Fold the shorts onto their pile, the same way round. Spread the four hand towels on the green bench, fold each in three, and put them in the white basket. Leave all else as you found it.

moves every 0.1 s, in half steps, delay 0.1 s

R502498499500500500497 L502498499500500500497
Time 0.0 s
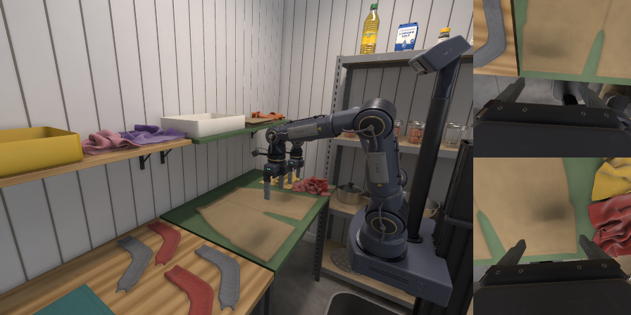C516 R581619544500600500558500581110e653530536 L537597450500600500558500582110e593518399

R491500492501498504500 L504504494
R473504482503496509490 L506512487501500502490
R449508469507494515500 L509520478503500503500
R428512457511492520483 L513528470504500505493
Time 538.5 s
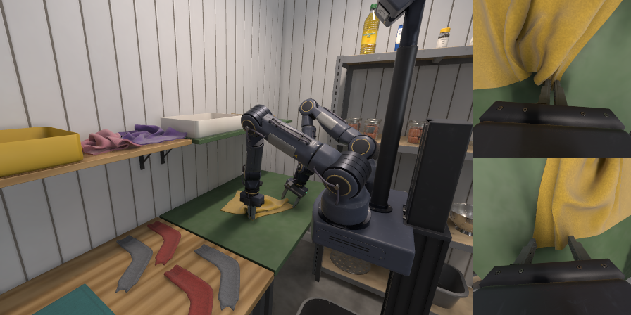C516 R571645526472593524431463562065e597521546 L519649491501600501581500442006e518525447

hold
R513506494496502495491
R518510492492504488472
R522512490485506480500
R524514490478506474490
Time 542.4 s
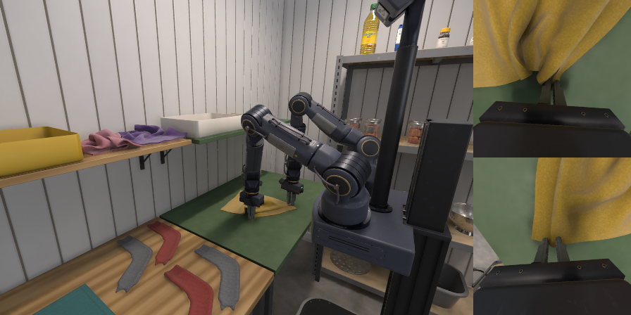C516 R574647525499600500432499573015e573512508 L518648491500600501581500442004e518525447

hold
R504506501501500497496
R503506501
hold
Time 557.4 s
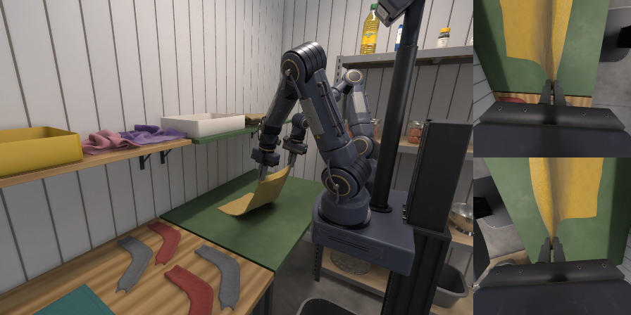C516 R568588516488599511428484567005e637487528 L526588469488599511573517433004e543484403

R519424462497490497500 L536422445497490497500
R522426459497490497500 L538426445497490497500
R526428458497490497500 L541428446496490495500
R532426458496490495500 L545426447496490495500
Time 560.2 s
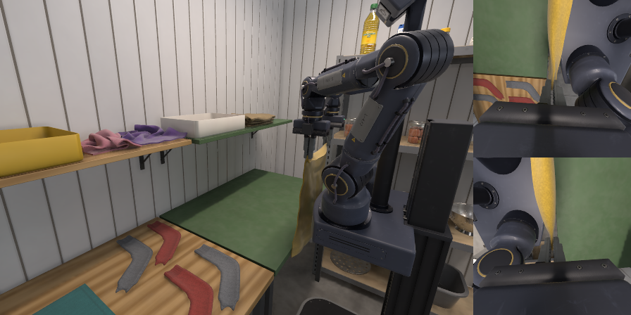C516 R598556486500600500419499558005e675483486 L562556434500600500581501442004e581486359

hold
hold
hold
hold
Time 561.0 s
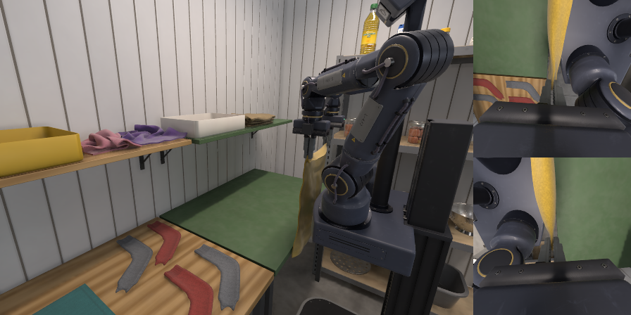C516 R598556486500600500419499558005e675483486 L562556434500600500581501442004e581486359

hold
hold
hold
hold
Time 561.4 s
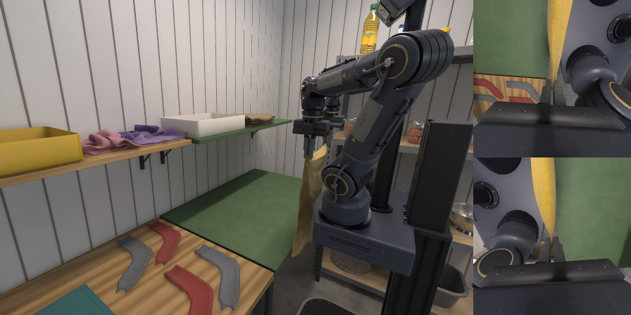C516 R598556486500600500419499558005e675483486 L562556434500600500581501442004e581486359

hold
hold
hold
hold
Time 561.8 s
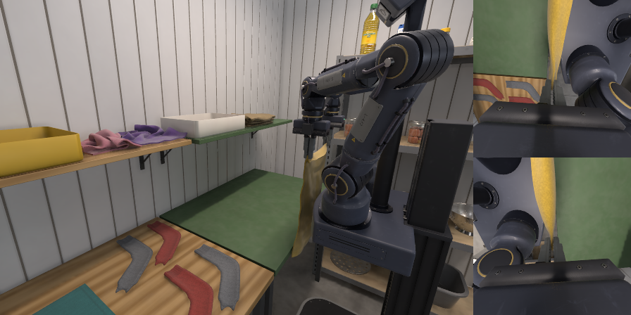C516 R598556486500600500419499558005e675483486 L562556434500600500581501442004e581486359

hold
hold
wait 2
R486502509504498505500 L487500511502498506500
R471504520508498512500 L469502521508498510500
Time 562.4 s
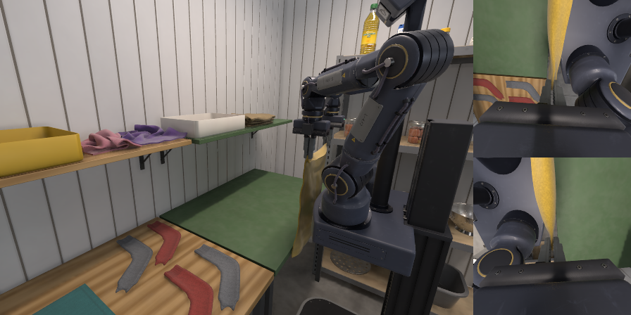C516 R598556486500600500419499558005e675483486 L562556434500600500581501442004e581486359

R451508536510500516500 L449508536511500515500
R437512545513500519500 L435512545513500519500
R429514551513500519500 L429516551513500519500
R430518549512498517500 L431518551512498517500
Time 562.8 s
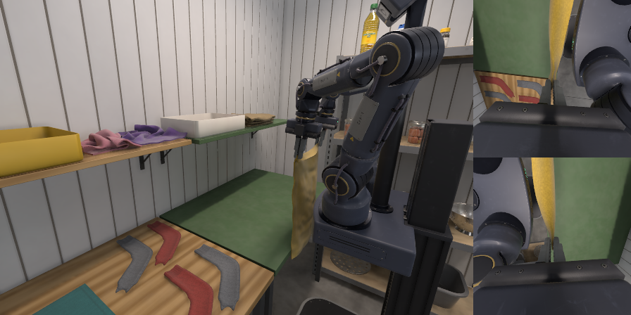C516 R589558492490599507419487558005e671481489 L552558441490599507581512443004e578484363

R432524548512500517500 L432526548512500517500
R436530547511500515500 L436532547512500517500
R439538546511500515500 L437538545511500515500
R441540543509500514500 L441540543511500513500
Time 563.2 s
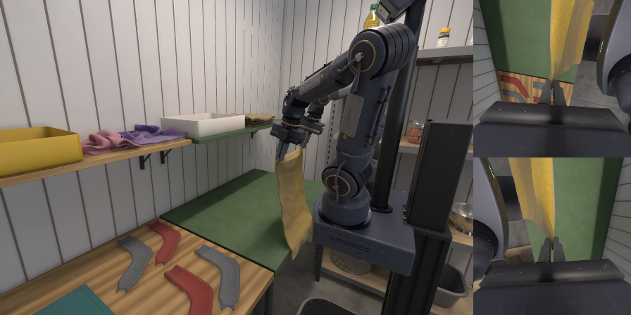C516 R575563503479597515421474556005e660479502 L538563451479597515579526444004e571481371

R442544541508500512500e435520589 L444544540508500512500
R442546541508500512500e432526586 L444546540508500512500
R443546538508500512500e434528573 L444546540508500512500
R443548538508500512500 L446548539508500512500
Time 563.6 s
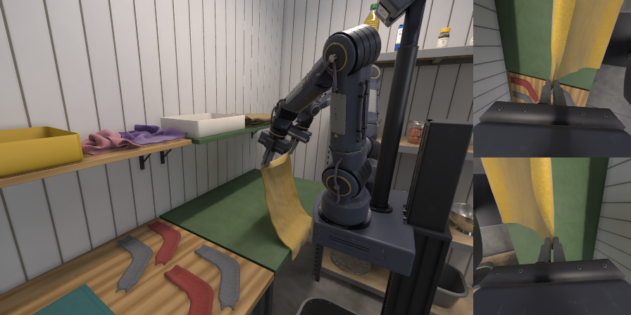C516 R562572511471594520424465554005e647483520 L526572460471594520576535446004e560480382

R447548537508500512500 L447548537508500512500
R449550536508500512500 L447550537510500511500
R451550536510500511500 L449550536508500512500
R449554536508500510500 L451554536508500512500
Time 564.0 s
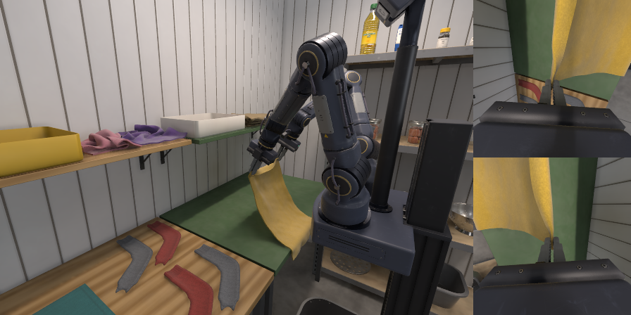C516 R550582519464590525427456552005e633489531 L514582468464590525573544448004e549481393

R451556536508500510500 L452554533508500510500
R455558534508500510500e441546537 L454556532507500508500
R456558532507500508500e443552536 L454560532505498509500e450534565
R456560534505500509500 L456562532505498509500e447542562
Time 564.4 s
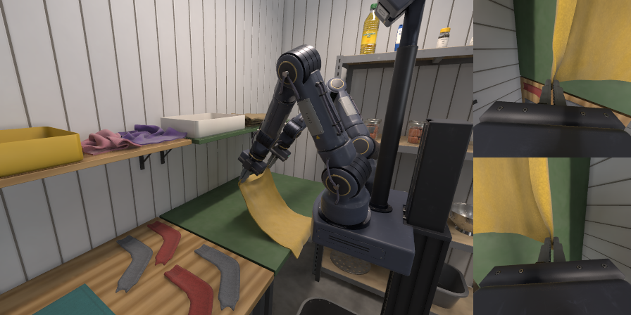C516 R540594527458586529430449549005e620497538 L504594476459586530570551450004e539486407

R456560532505500509500 L455560530508500510500
R458560531507500508500 L457558529508500510500
R458562531508500510500 L458560531508500510500
R458562531508500510500 L456562532507500508500
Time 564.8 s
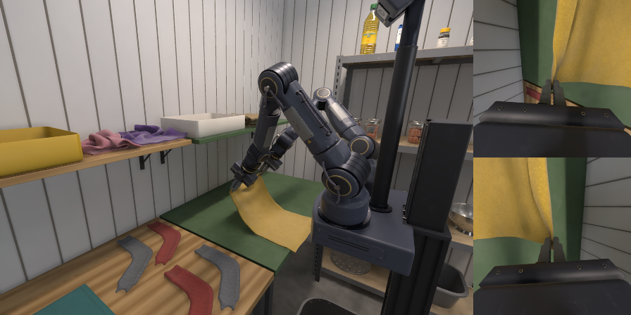C516 R530607534454582532432443547005e610509545 L494607482454582532567557453004e528495418

R460562531504500507500 L457562529507500508500
R459560529504500505500 L457560529
R458562531 L457560529
R460562531 L459560529
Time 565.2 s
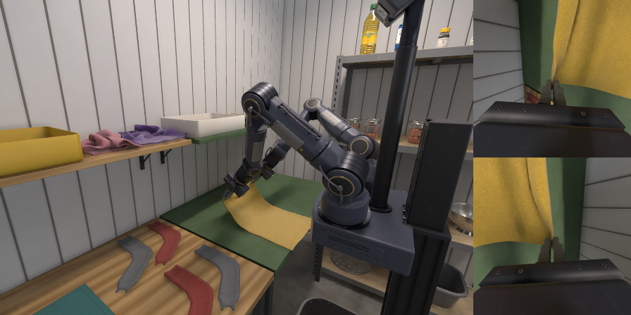C516 R521621540450579535435438545005e601522549 L485621489450579536565562455004e517509425

R460562531500500500500 L459562529
R459560529499500498500 L459562529500500500500
R459560529499500496500 L457562529497500497500
R459558529497500497500 L459558529496500495500
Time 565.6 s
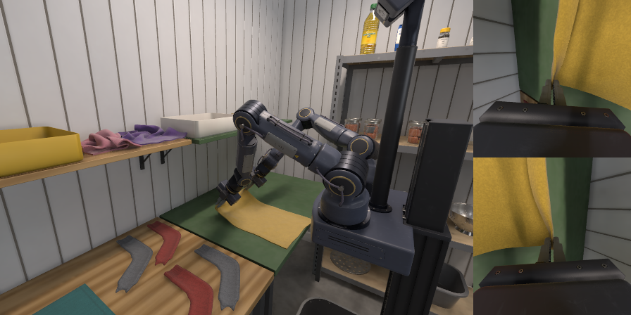C516 R512634547450579535435439545005e594534550 L476634495450579535565561455004e511522432

R466546524496500495500e475548496 L468546524496500495500
R476532517496500495500e482536496 L476532517496500495500
R488514508e488518496 L489514510
L497502503
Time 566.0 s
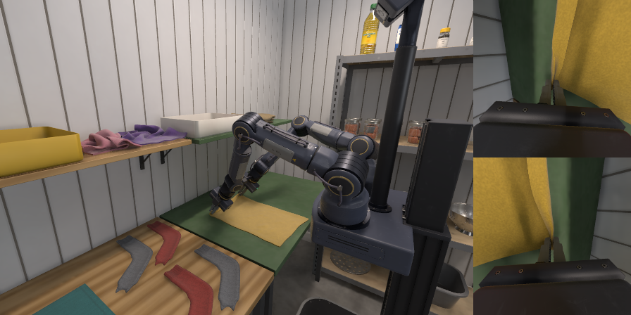C516 R504645552453582533433443547005e587544549 L468645501453582533567557453004e511531442

hold
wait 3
R503498497
L503498497
hold
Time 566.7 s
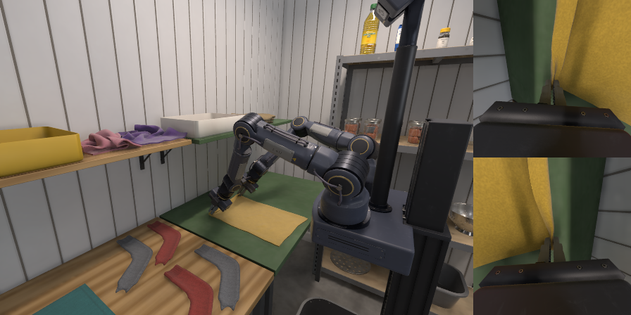C516 R504645552453582533433443547005e587544549 L468645501454582533567557453004e511531442

hold
hold
hold
Le482516477
Le469526458
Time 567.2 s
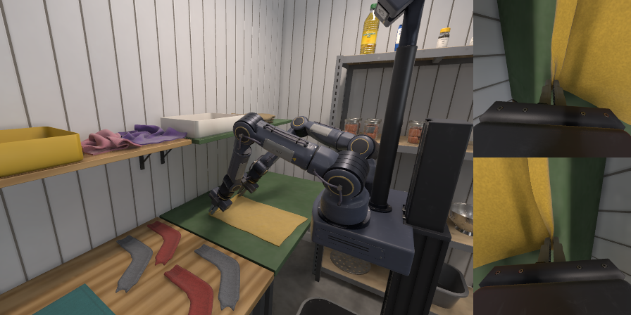C516 R505645552453582533433443547005e587544549 L468645501453582533567557453004e510532440

Le464534449
Le469534453
Le469542453
Le472546455
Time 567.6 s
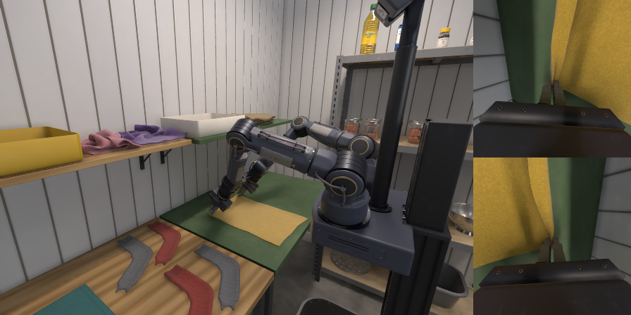C516 R504645552453582533433443547005e588544549 L468645501454582532567557453004e505537432

Le478540461
hold
hold
hold
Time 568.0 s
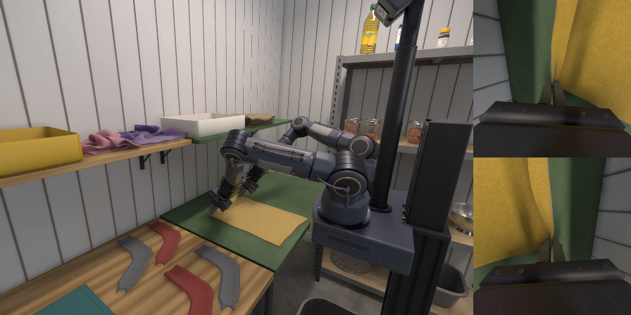C516 R504645552453582533433443547005e588544549 L468645501454582532567557453004e501543424

hold
R500496500500500500503 L500496500500500500510
R499494503500502500515 L499494503501500502516
R497492503 L497492503
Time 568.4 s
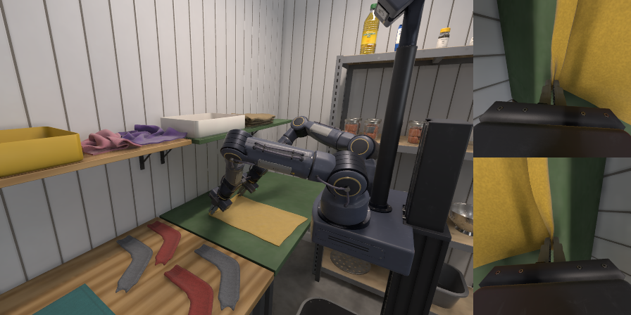C516 R504645552453582533433443547005e587544549 L468645501454582533567557453004e501543424

R496490501500500500529 L497490503503502501524
R499488498500500500500 L501488502
R503490495500500500524 L506488498500500500511
R506492492 L509492497
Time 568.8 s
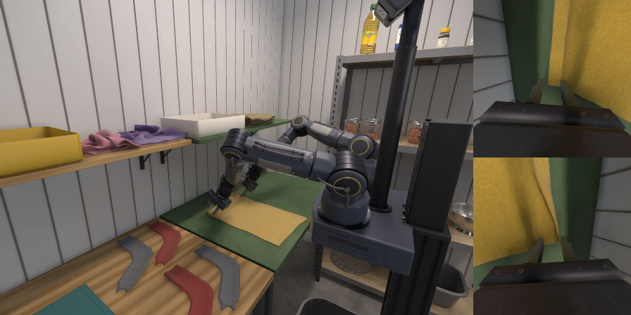C516 R504643552454582533433443548044e587542549 L468643501453582534567558453044e501542424

R508494491 L509494495
R506500494 L507500496
R503504497 L503502497
hold
